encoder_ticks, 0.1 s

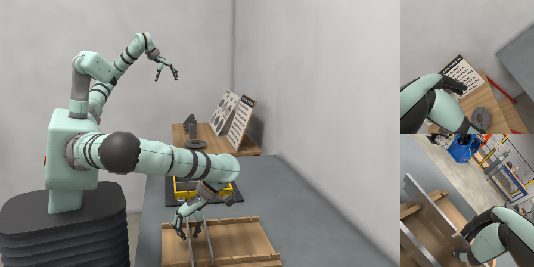R joints 98 106 -104 106 -106 127 -19, 312 -467 42, 0 0 -100, -98 20 0, 18, tips 13 24 105, 18 55 106, 4 55 106. L joints 123 86 -62 96 139 -123 82, 477 296 392, 0 0 -100, -100 0 0, 81, tips 13 10 103, 18 -89 104, 3 -90 105. Torso joints 195. Base. Camera 76 -1152 529, 36 90 -27, 93 -37 -2
3159,3249,860,3257,838,3490,1835,18,13,24,105,18,55,106,4,55,106,3452,3030,1345,3137,3626,652,2983,81,13,10,103,18,-89,104,3,-90,105,195,0,0,2048

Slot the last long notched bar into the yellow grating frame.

3152,3247,859,3259,845,3474,1844,18,13,24,105,18,55,106,4,55,106,3452,3030,1345,3137,3626,652,2983,81,13,10,103,18,-89,104,3,-90,105,195,0,0,2048
